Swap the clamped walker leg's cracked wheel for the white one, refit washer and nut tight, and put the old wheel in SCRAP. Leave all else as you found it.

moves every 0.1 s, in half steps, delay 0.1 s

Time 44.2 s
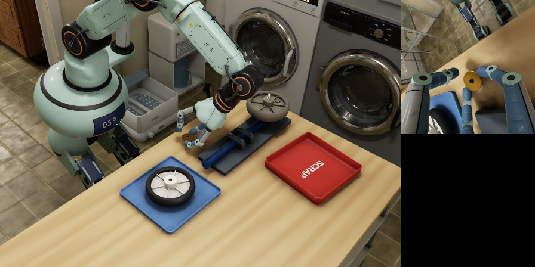C540 R497705492440580510577560478041t500472646i525513646m475513646e473614530

Ri502503501m498502501
Ri501500500
hold
Ri500499500
R500496500t500494500i505503500m495503499
R500480500t500482500i515509500m485509499
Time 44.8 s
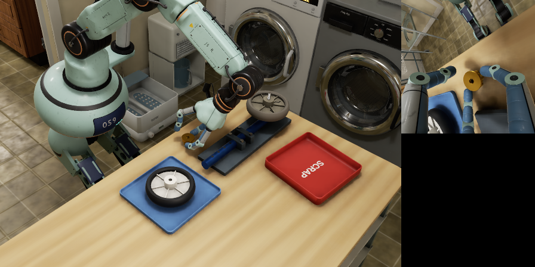C540 R497705492440580510577560478049t500468647i528516646m472516647e473614530

R502462500t500472500i525514500m475514500
R508460502500504494500t500465500i531518500m469518500
R516464506500508488500t500463498i531518499m470517499
R526468509500514482500t500472496i528516494m472516494
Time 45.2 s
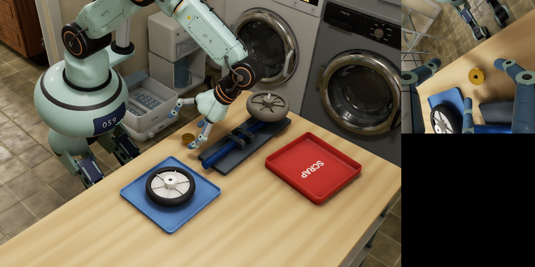C540 R499698492443582511578558477114t500434648i556532648m444532648e471611532

R538468511501518474500t500485496
R548468515501524466500t500493496
R554466517499528460500t500495497
R556464519499528456500
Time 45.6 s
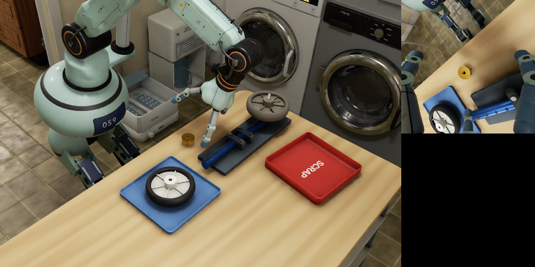C540 R508691496464592518584540464142t500412643i578545642m422545642e467607533

R556464519499528456500t500499500
R559466521501530456500
R561468520501530454500t500501500
R561470520499530454500
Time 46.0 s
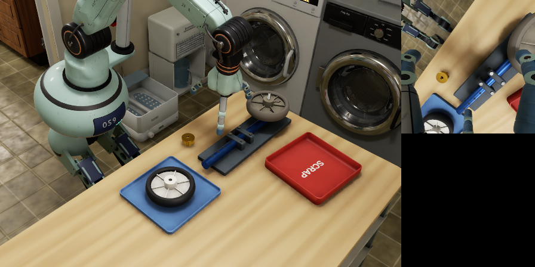C540 R522684500499598522583512446142t500410642i578545642m422545642e459599538

R559470521499530456500
R561472522499530454500
R559474523499528454500
R559474523501528454500
